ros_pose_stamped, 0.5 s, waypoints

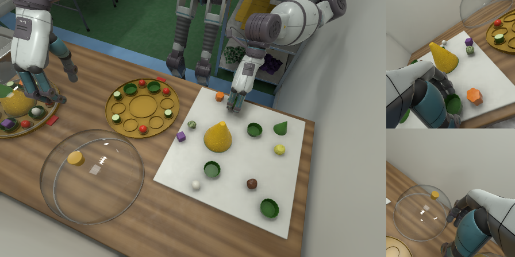R 840 -54 237, 0 0 -100, 100 9 0, 48, tips 21 24 153, 34 92 155, 9 92 154. L 552 361 36, 0 0 -100, -100 -9 0, 46, tips 21 -24 153, 33 -90 154, 9 -91 155. Base. Camera 1049 360 624, -47 -15 -87, -35 94 3
right_pose: {position: {x: 0.8396, y: -0.0541, z: 0.2367}, orientation: {x: 0.675, y: 0.738, z: 0.001, w: 0.001}}
right_gripper: {position: 0.0480}
right_thumb: {thumb_x: 0.0214, thumb_y: 0.0239, thumb_z: 0.1532}
right_index: {index_x: 0.0337, index_y: 0.0925, index_z: 0.1546}
right_middle: {middle_x: 0.0087, middle_y: 0.0923, middle_z: 0.1545}
left_pose: {position: {x: 0.5518, y: 0.3612, z: 0.0357}, orientation: {x: 0.739, y: -0.673, z: -0.002, w: 0.001}}
left_gripper: {position: 0.0463}
left_thumb: {thumb_x: 0.0214, thumb_y: -0.0236, thumb_z: 0.1532}
left_index: {index_x: 0.0335, index_y: -0.0900, index_z: 0.1544}
left_middle: {middle_x: 0.0091, middle_y: -0.0905, middle_z: 0.1545}
base: {forward: 0.0000, left: 0.0000, turn_left: 0.000}

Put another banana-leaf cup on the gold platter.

right_pose: {position: {x: 0.8394, y: -0.0543, z: 0.2368}, orientation: {x: 0.675, y: 0.738, z: 0.001, w: 0.001}}
right_gripper: {position: 0.0482}
right_thumb: {thumb_x: 0.0215, thumb_y: 0.0235, thumb_z: 0.1533}
right_index: {index_x: 0.0337, index_y: 0.0920, index_z: 0.1539}
right_middle: {middle_x: 0.0087, middle_y: 0.0922, middle_z: 0.1545}
left_pose: {position: {x: 0.5540, y: 0.3576, z: 0.0555}, orientation: {x: 0.739, y: -0.673, z: -0.002, w: 0.001}}
left_gripper: {position: 0.0300}
left_thumb: {thumb_x: 0.0223, thumb_y: -0.0332, thumb_z: 0.1521}
left_index: {index_x: 0.0335, index_y: -0.0838, index_z: 0.1535}
left_middle: {middle_x: 0.0087, middle_y: -0.0844, middle_z: 0.1536}
base: {forward: 0.0000, left: 0.0001, turn_left: 0.000}
